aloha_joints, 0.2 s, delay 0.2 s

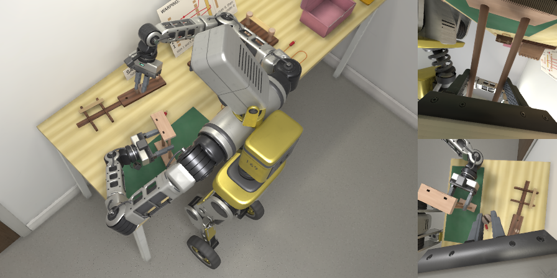R joints 85 9 -73 82 -84 85 -33, 431 93 277, -11 41 -91, 96 27 0, 17. L joints 23 57 -58 95 -30 75 66, 278 126 124, -34 -94 0, 94 -34 0, 72. Torso joints 458. Base. Camera -266 623 1557, 26 -38 -89, -74 -67 6
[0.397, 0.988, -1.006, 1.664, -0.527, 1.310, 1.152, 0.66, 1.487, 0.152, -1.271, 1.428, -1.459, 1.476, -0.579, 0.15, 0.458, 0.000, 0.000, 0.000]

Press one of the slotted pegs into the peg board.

[0.397, 0.988, -1.006, 1.664, -0.526, 1.310, 1.152, 0.59, 1.504, 0.077, -1.238, 1.614, -1.344, 1.566, -0.673, 0.07, 0.458, 0.000, 0.000, 0.000]
